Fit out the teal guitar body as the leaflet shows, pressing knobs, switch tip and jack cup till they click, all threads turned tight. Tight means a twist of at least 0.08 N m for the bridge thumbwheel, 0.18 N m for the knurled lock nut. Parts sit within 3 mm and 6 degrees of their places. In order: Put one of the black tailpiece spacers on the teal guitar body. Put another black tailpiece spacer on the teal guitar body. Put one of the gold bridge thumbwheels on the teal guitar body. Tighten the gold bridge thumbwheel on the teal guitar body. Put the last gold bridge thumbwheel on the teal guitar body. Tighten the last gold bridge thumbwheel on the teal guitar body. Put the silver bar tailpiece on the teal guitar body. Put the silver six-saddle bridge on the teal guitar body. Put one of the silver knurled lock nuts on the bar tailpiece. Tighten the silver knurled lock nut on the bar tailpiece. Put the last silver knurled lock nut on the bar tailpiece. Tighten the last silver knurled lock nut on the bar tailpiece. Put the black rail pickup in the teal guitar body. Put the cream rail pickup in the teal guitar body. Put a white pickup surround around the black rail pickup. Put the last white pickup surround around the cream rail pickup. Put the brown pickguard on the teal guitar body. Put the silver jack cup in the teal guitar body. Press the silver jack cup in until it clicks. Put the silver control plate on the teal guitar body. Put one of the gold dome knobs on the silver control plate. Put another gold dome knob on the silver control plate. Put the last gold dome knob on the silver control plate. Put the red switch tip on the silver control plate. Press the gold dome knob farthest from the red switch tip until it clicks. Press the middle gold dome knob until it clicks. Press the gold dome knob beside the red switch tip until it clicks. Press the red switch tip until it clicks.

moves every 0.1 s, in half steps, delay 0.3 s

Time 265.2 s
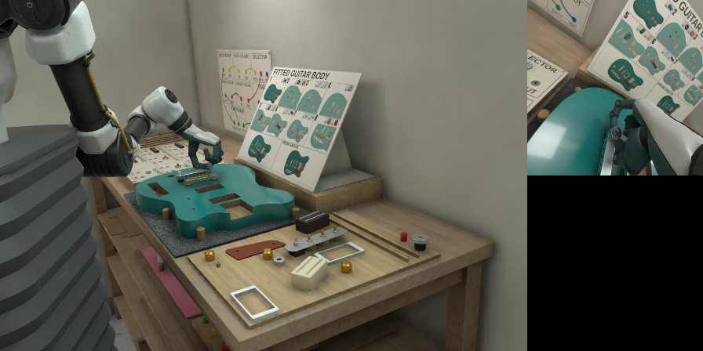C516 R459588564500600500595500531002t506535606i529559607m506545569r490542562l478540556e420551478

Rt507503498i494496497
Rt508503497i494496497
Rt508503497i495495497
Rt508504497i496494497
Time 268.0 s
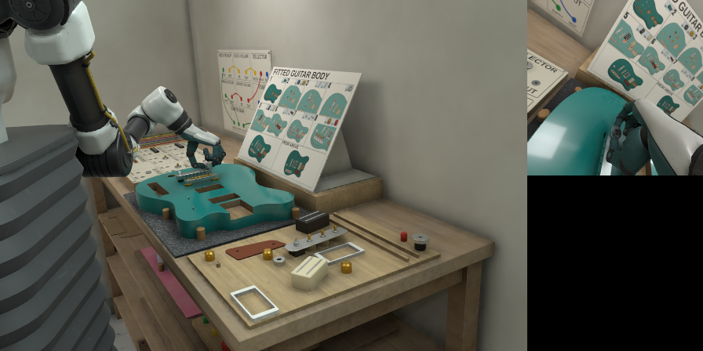C516 R459588564500600500595500531008t517531607i518563608m506545569r490542562l478540556e420551478

Rt495498500i504503500
Rt489500500i509499500
Rt487503500i513496500
Rt490504500i509495500
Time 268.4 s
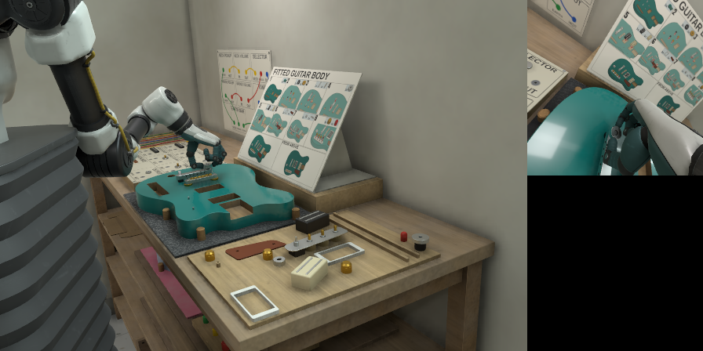C516 R459588564500600500595500531012t519529606i517566607m506545569r490542562l478540556e420551478

Rt497505500i503494500
Rt502507499i497493498
Rt505508499i495492498
Rt505505499
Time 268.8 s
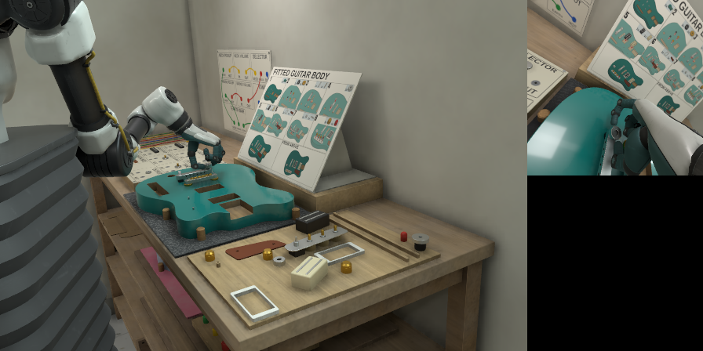C516 R459588564500600500595500531009t506530606i530564607m506545569r490542562l478540556e420551478

Rt505504499
Rt506503498i496496497
Rt507503498i495496497
Rt508503498i494497497
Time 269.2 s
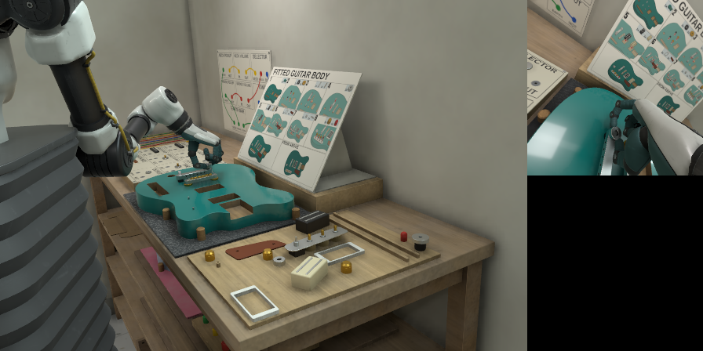C516 R459588564500600500595500531002t507535607i528559607m506545569r490542562l478540556e420551478

Rt508503497i494496497
Rt508504497i494495497
Rt507504497
hold
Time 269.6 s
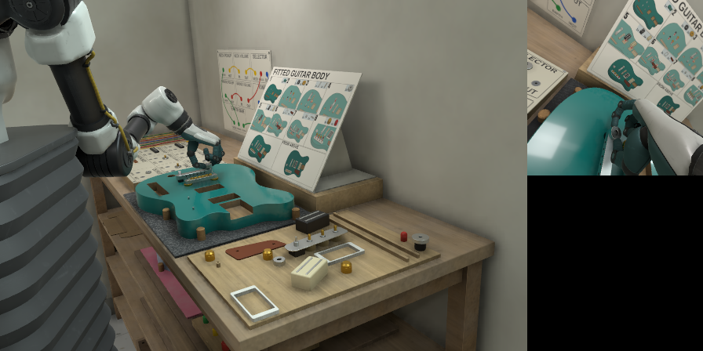C516 R459588564500600500595500531005t510533607i525562608m506545569r490542562l478540556e420551478

Rt503498499i499500499
Rt502497499i499503499
Rt501497500i499504500
Rt497498500i502503500
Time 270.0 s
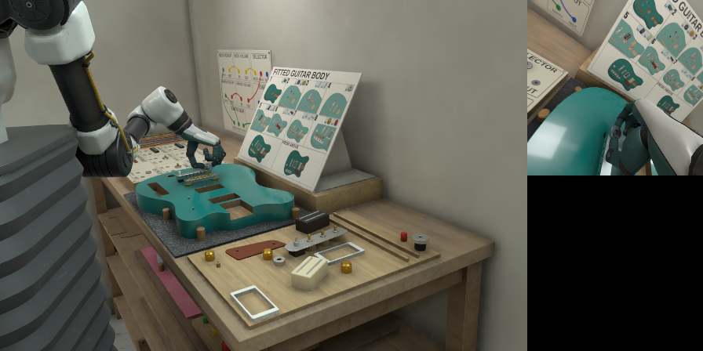C516 R459588564500600500595500531007t517532607i518563608m506545569r490542562l478540556e420551478

Rt492500500i507500500
Rt488502500i512497500
Rt488503500i511496500
Rt493504500i505495500
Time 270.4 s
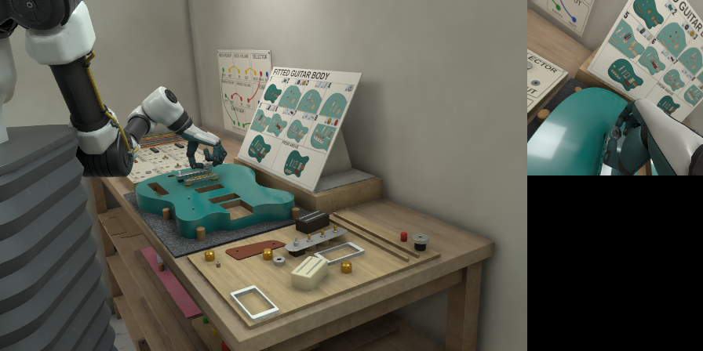C516 R459588564500600500595500531013t517528606i519567607m506545569r490542562l478540556e420551478

Rt500506500i499493499
Rt505508499i496492498
Rt506506499i495493498
Ri496495498
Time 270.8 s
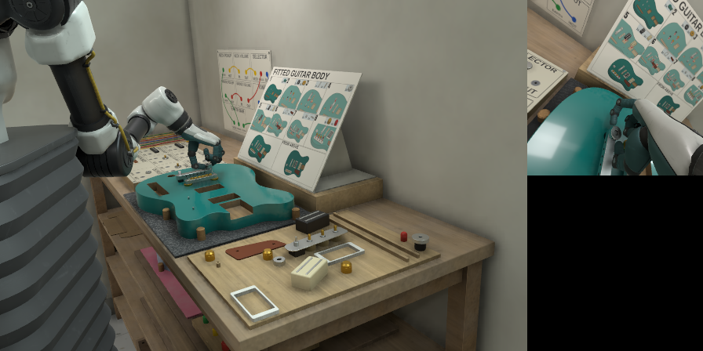C516 R459588564500600500595500531008t505531606i530563607m506545569r490542562l478540556e420551478

Rt506504498i496496497
Rt506503498i496496497
Rt507503497i495496497
Rt508503497i495496497
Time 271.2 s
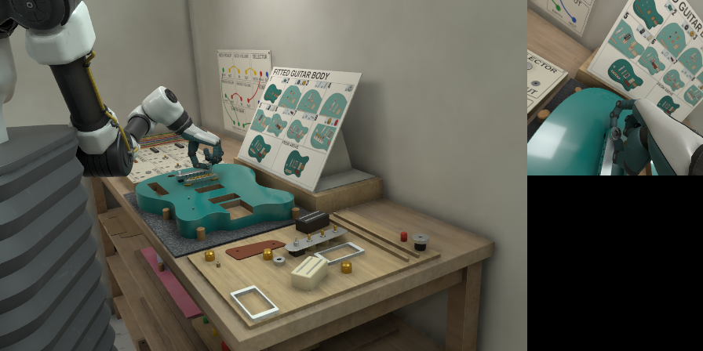C516 R459588564500600500595500531003t507534607i528560608m506545569r490542562l478540556e420551478

Rt508504497i494495497
Rt507504497i495494497
Rt506504497
Rt503498499i498499499
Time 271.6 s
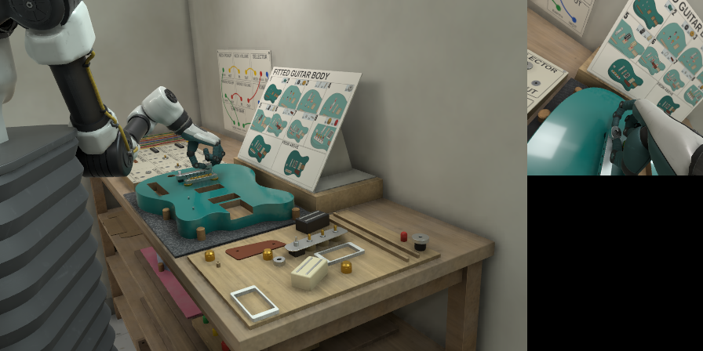C516 R459588564500600500595500531006t511533607i524563608m506545569r490542562l478540556e420551478

Ri499502499
Rt502497500i500504500
Rt500498500
Rt494499500i505502500
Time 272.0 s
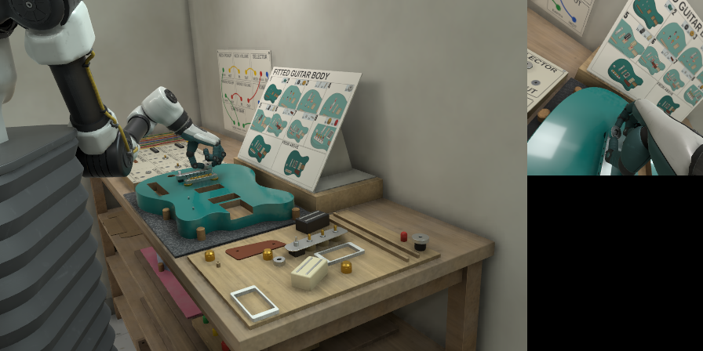C516 R459588564500600500595500531009t518530607i518563607m506545569r490542562l478540556e420551478

Rt489501500i510498500
Rt487502500i512496500
Rt491504500i508495500
Rt497505499i501494499
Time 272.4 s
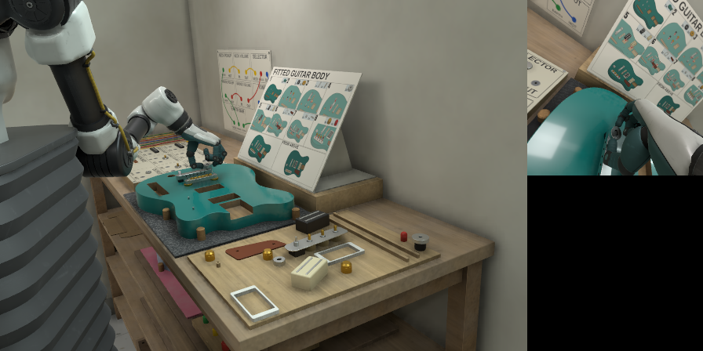C516 R459588564500600500595500531013t517528607i519567607m506545569r490542562l478540556e420551478

Rt503508499i497493498
Rt505508498i495492497
Rt505505499i496495498
Rt505504499
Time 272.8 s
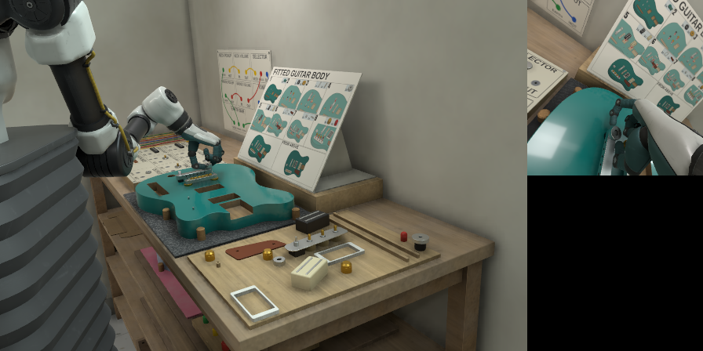C516 R459588564500600500595500531005t505533606i529561607m506545569r490542562l478540556e420551478

Rt507503498i496496497
Rt507503498i495496497
Rt508503498i495496497
Rt508503497i494495497
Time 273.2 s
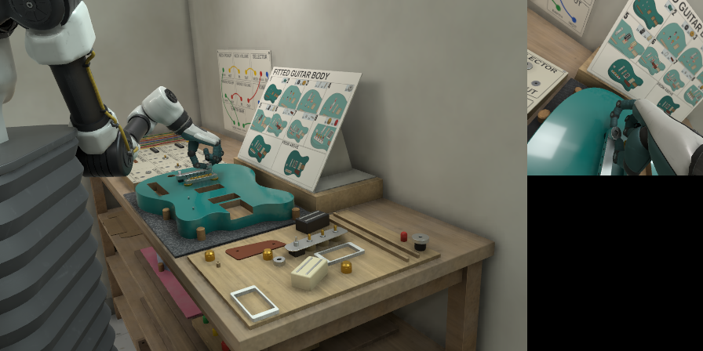C516 R459588564500600500595500531003t507535607i528560607m506545569r490542562l478540556e420551478

Rt508504497i495494497
Rt507504497i496494497
hold
Rt502498499i499500499
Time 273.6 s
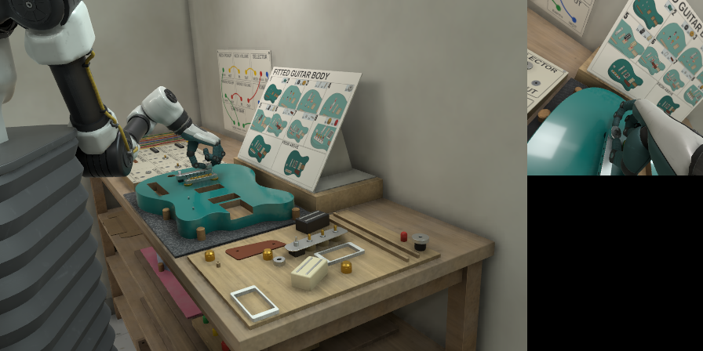C516 R459588564500600500595500531006t513533607i523563608m506545569r490542562l478540556e420551478

Rt502497499i499504499
Rt501497500
R498498499t497498500i503503500
Rt491500500i509500500
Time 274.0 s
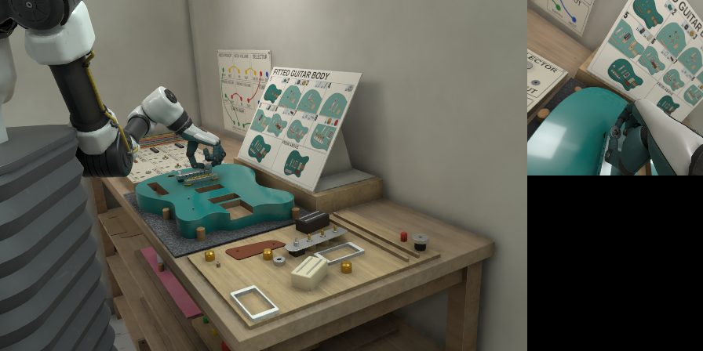C516 R459588564500600500595500531008t518531607i518563607m506545569r490542562l478540556e420551478

Rt487502500i512496500
Rt488503500i510495500
Rt495505500i504494500
Rt501507499i498493499
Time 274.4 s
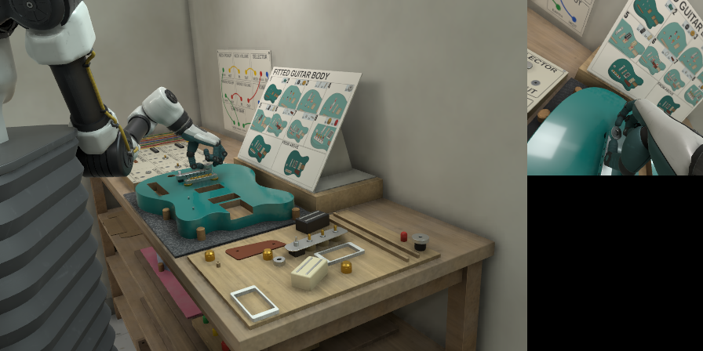C516 R459589564500600500595500531013t515528606i521567607m506545569r490542562l478540556e420551478

Rt505508499i495492498
Rt506506499
Rt505504499
Rt506503498i496496497
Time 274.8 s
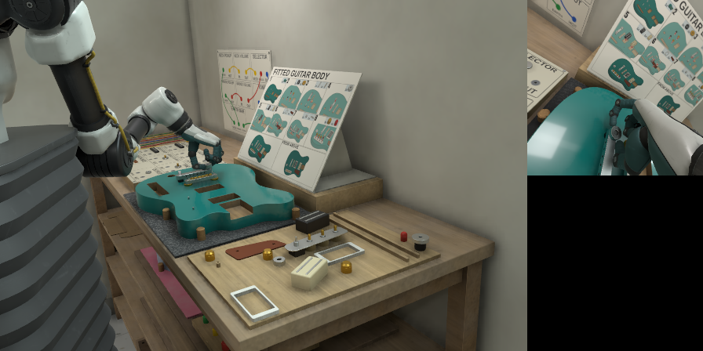C516 R459589564500600500595500531004t505533606i530560607m506545569r490542562l478540556e420551478

Rt506503498i495496497
Rt507503498i494496497
Rt508503497i494496497
Rt508503497i494495497
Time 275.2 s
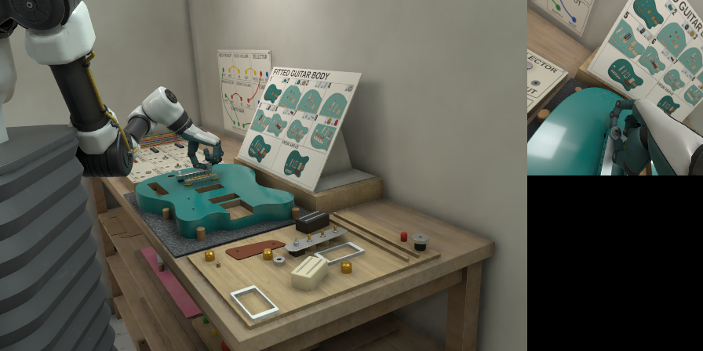C516 R459589564500600500595500531003t508534607i527560607m506545569r490542562l478540556e420551478

Rt508504497
hold
Rt503498499i499499499
Rt502498499i499502499
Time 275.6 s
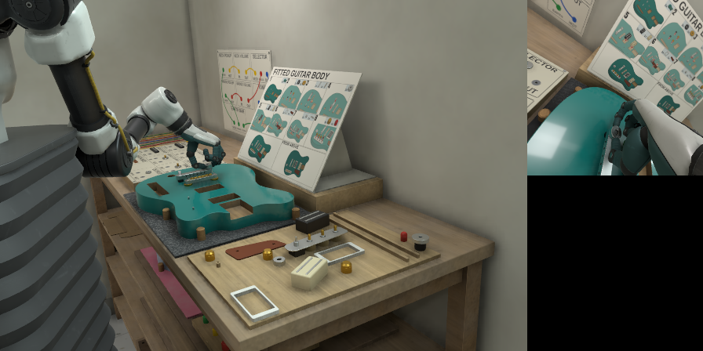C516 R459589564500600500595500531006t514533607i521564608m506545569r490542562l478540556e420551478

Rt501497500i499504500
Rt498498500i501504500
Rt493499500i506501500
Rt488501500i511498500
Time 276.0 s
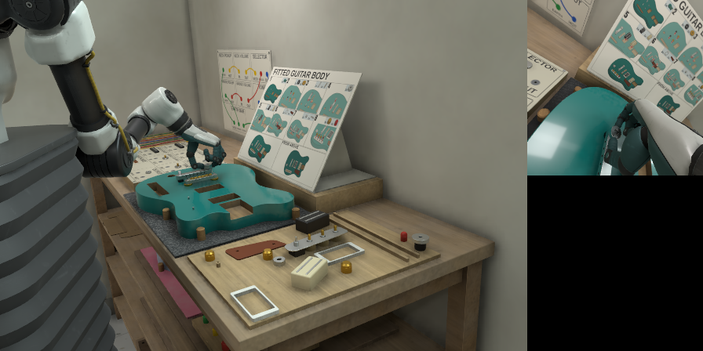C516 R459589564500600500595500531009t518530606i518564607m506545569r490542562l478540556e420551478

Rt487503500i511495500
Rt492504500i506495500
Rt499506499i501494499
Rt504508499i496492498
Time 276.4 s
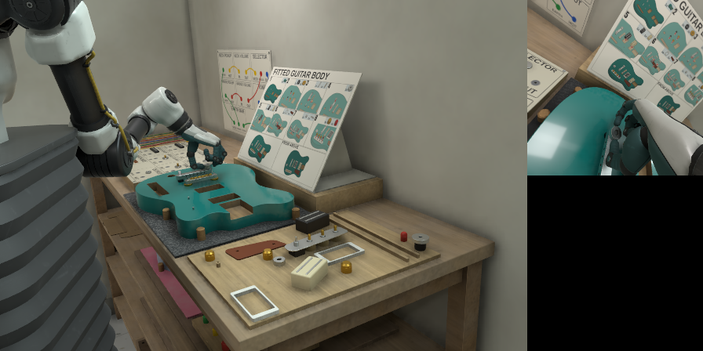C516 R459589564500600500595500531012t512528606i524567607m506545569r490542562l478540556e420551478

Rt506508498i496492497
Rt505504499i496495498
Rt506503499
Rt506503498i495496497
